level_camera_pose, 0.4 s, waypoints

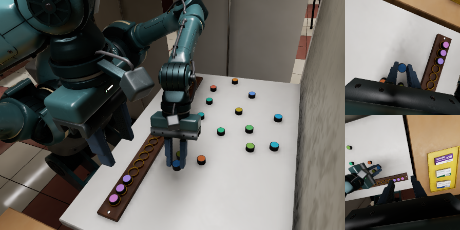R -117 252 249, 0 100 0, -40 0 -92, 44. L -48 460 378, -11 92 -36, -96 0 28, 22. Base. Camera 532, -8 63 77, 99 12 0
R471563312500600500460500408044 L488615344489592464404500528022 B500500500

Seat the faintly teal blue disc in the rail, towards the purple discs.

R471563312500600500460500409044 L469615358489593464404499529015 B499500500
